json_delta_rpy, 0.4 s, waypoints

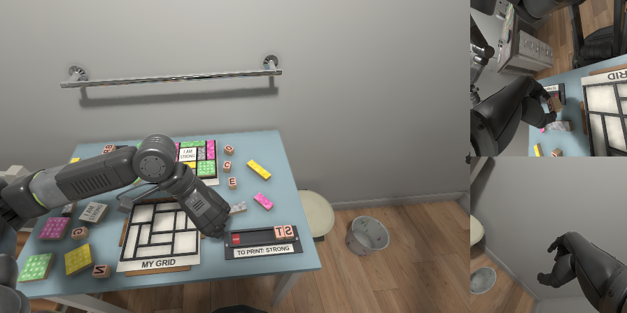R 612 -488 115, 36 -15 -92, 83 51 24, 34, tips 15 13 125, 15 80 125, 6 43 74, -10 40 66, -22 39 60. L 314 139 86, 34 -11 -94, 59 80 12, 15, tips 13 -25 124, 15 -66 125, 7 -45 63, -10 -43 56, -22 -42 51. Base. Camera 103 21 589, 63 19 -75, 27 -96 -2

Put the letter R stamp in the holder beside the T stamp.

{"right": {"position": {"x": 0.3, "y": -0.7, "z": -0.7}, "index": {"index_x": -0.3, "index_y": -0.2, "index_z": 0.0}, "middle": {"middle_x": 0.0, "middle_y": 0.8, "middle_z": 0.1}, "ring": {"ring_x": -0.1, "ring_y": 0.1, "ring_z": 0.1}, "little": {"little_x": 0.4, "little_y": 0.3, "little_z": 0.3}}, "left": {"position": {"x": 22.7, "y": -110.0, "z": -7.0}, "rotation": {"roll": -1.8, "pitch": -6.9, "yaw": -24.8}, "grip": 0.00, "thumb": {"thumb_x": 1.0, "thumb_y": -8.8, "thumb_z": -1.8}, "index": {"index_x": 0.8, "index_y": 7.8, "index_z": -2.1}, "ring": {"ring_x": -0.1, "ring_y": -0.2, "ring_z": -0.2}, "little": {"little_x": -0.3, "little_y": 0.2, "little_z": 0.2}}}
